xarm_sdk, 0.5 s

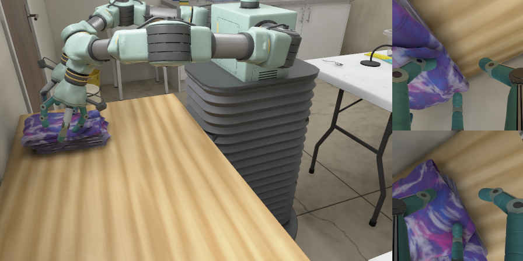R 675 -95 79, 42 0 -91, -78 -50 -37, 74, tips 0 -45 147, 39 22 147, -39 22 147. L 665 88 83, 42 1 -91, 0 100 1, 74, tips 0 45 147, 39 -22 147, -39 -23 147. Base. Camera 582 949 509, -31 -82 -49, -93 36 0
right.set_servo_cartesian([674.8, -95.5, 78.7, -157.9, -12.2, -62.2])
right.set_gripper_position(441)
right.move_thumb(0.0, -45.0, 146.7)
right.move_index(38.7, 22.2, 146.8)
right.move_middle(-39.0, 22.3, 146.7)
left.set_servo_cartesian([664.8, 88.4, 83.0, 179.6, 24.9, 179.8])
left.set_gripper_position(444)
left.move_thumb(0.0, 45.1, 147.0)
left.move_index(38.8, -22.4, 146.6)
left.move_middle(-39.2, -22.8, 146.7)
base.move(0.0, 0.0, 0.0)

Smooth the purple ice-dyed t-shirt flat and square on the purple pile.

right.set_servo_cartesian([669.1, -94.6, 76.8, -157.9, -12.4, -62.1])
right.set_gripper_position(450)
right.move_thumb(0.0, -44.6, 146.7)
right.move_index(39.0, 22.3, 146.8)
right.move_middle(-39.9, 24.3, 147.1)
left.set_servo_cartesian([659.4, 88.8, 80.2, 179.6, 24.9, 180.3])
left.set_gripper_position(448)
left.move_thumb(0.0, 45.2, 147.0)
left.move_index(39.7, -23.1, 146.7)
left.move_middle(-39.3, -22.9, 146.7)
base.move(0.0, -0.1, 0.0)
